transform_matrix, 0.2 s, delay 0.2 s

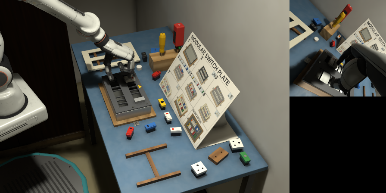R 533 -138 110, -12 -13 -99, 94 -34 -7, 38, tips 21 25 176, 22 108 178, 9 62 105, -14 57 94, -30 55 85. Base. Camera -160 -1231 1155, 45 59 -67, 79 -61 -1
matrix: 0.328 0.937 -0.117 0.533 0.931 -0.342 -0.125 -0.138 -0.157 -0.068 -0.985 0.110; gripper: 0.038; thumb: 0.021 0.025 0.176; index: 0.022 0.108 0.178; middle: 0.009 0.062 0.105; ring: -0.014 0.057 0.094; little: -0.030 0.055 0.085
base: 0.000 0.000 0.000

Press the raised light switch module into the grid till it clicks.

matrix: 0.324 0.937 -0.134 0.531 0.923 -0.344 -0.173 -0.137 -0.208 -0.068 -0.976 0.091; gripper: 0.039; thumb: 0.021 0.026 0.176; ring: -0.014 0.057 0.093
